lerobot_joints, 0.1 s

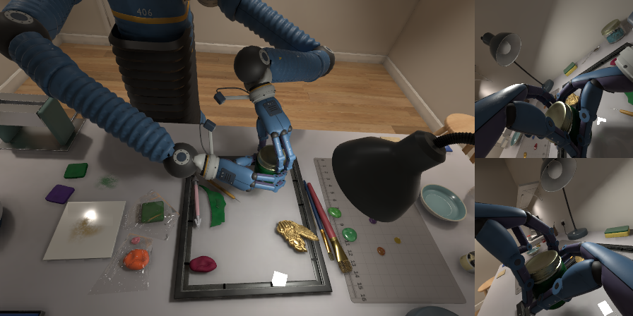R joints 99 -5 -114 62 -148 -22 -44, 753 458 848, -52 78 -35, 80 58 12, 79, tips 14 -5 145, 23 90 142, 6 89 143, -9 36 58. L joints 57 60 -39 117 28 -92 62, 752 456 879, 21 16 -96, -86 -44 -26, 83, tips 15 9 141, 24 -88 143, 6 -89 143, -9 -35 58. Torso joints 237. Camera 1150 332 1358, -63 6 -77, 1 100 7
{"right_j1.pos": 99.2, "right_j2.pos": -5.3, "right_j3.pos": -113.5, "right_j4.pos": 61.7, "right_j5.pos": -147.9, "right_j6.pos": -22.1, "right_j7.pos": -43.8, "right_grip.pos": 68, "right_thumb_x.pos": 13.7, "right_thumb_y.pos": -4.6, "right_thumb_z.pos": 145.4, "right_index_x.pos": 23.2, "right_index_y.pos": 90.1, "right_index_z.pos": 142.5, "right_middle_x.pos": 6.0, "right_middle_y.pos": 89.2, "right_middle_z.pos": 142.6, "right_ring_x.pos": -8.8, "right_ring_y.pos": 35.8, "right_ring_z.pos": 57.8, "left_j1.pos": 56.9, "left_j2.pos": 60.0, "left_j3.pos": -38.9, "left_j4.pos": 117.0, "left_j5.pos": 27.6, "left_j6.pos": -91.7, "left_j7.pos": 61.6, "left_grip.pos": 71, "left_thumb_x.pos": 15.1, "left_thumb_y.pos": 9.1, "left_thumb_z.pos": 141.4, "left_index_x.pos": 23.8, "left_index_y.pos": -88.3, "left_index_z.pos": 142.7, "left_middle_x.pos": 6.0, "left_middle_y.pos": -88.9, "left_middle_z.pos": 143.2, "left_ring_x.pos": -8.8, "left_ring_y.pos": -35.3, "left_ring_z.pos": 57.7, "t1.pos": 236.8}

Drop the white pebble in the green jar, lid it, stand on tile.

{"right_j1.pos": 99.2, "right_j2.pos": -5.3, "right_j3.pos": -113.5, "right_j4.pos": 61.7, "right_j5.pos": -147.9, "right_j6.pos": -22.2, "right_j7.pos": -43.8, "right_grip.pos": 55, "right_thumb_x.pos": 16.3, "right_thumb_y.pos": 17.0, "right_thumb_z.pos": 148.4, "right_index_x.pos": 22.7, "right_index_y.pos": 74.3, "right_index_z.pos": 140.4, "right_middle_x.pos": 6.1, "right_middle_y.pos": 72.5, "right_middle_z.pos": 139.5, "right_ring_x.pos": -8.8, "right_ring_y.pos": 35.8, "right_ring_z.pos": 57.8, "left_j1.pos": 56.5, "left_j2.pos": 60.5, "left_j3.pos": -38.7, "left_j4.pos": 117.2, "left_j5.pos": 28.1, "left_j6.pos": -90.1, "left_j7.pos": 60.8, "left_grip.pos": 58, "left_thumb_x.pos": 14.8, "left_thumb_y.pos": -6.4, "left_thumb_z.pos": 144.8, "left_index_x.pos": 22.7, "left_index_y.pos": -77.4, "left_index_z.pos": 142.1, "left_middle_x.pos": 6.3, "left_middle_y.pos": -76.9, "left_middle_z.pos": 141.1, "left_ring_x.pos": -8.7, "left_ring_y.pos": -35.3, "left_ring_z.pos": 57.7, "t1.pos": 236.9}
